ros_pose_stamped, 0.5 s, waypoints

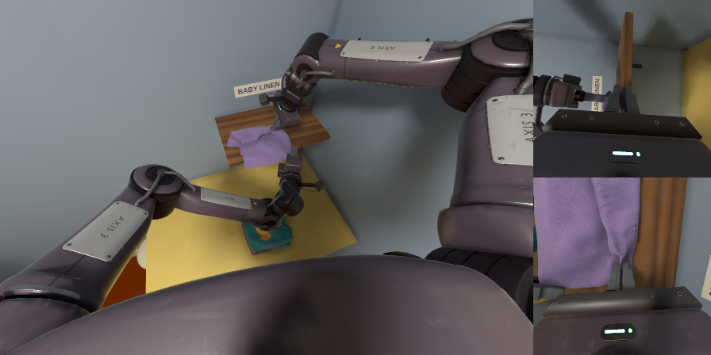R 635 -146 398, 31 20 -93, 93 15 34, 3. L 527 -186 366, 94 -33 -10, -10 4 -99, 9. Base. Camera 127 -15 841, 54 -10 -83, -18 -98 0
right_pose: {position: {x: 0.6351, y: -0.1458, z: 0.3975}, orientation: {x: 0.627, y: 0.756, z: 0.180, w: 0.056}}
right_gripper: {position: 0.0028}
left_pose: {position: {x: 0.5267, y: -0.1862, z: 0.3659}, orientation: {x: -0.428, y: 0.607, z: -0.547, w: 0.388}}
left_gripper: {position: 0.0087}
base: {forward: 0.0000, left: 0.0000, turn_left: 0.000}

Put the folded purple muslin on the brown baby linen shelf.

right_pose: {position: {x: 0.6354, y: -0.1455, z: 0.4003}, orientation: {x: 0.627, y: 0.756, z: 0.181, w: 0.056}}
right_gripper: {position: 0.0288}
left_pose: {position: {x: 0.5268, y: -0.1860, z: 0.3556}, orientation: {x: -0.430, y: 0.605, z: -0.548, w: 0.386}}
left_gripper: {position: 0.0365}
